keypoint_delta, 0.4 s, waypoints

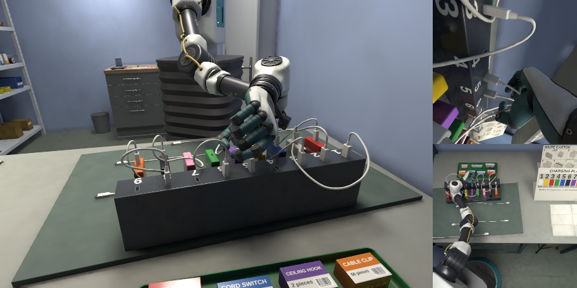R 9 181 389, -81 47 -36, 39 -2 -92, 11, tips 17 28 106, 18 65 108, 6 44 74, -10 40 65, -21 39 59. Base. Camera 347, -1 39 92, 100 2 0

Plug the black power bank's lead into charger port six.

R524429517503502496498502504t500502500i500498500m500500500r500500500l500500500 B500500500
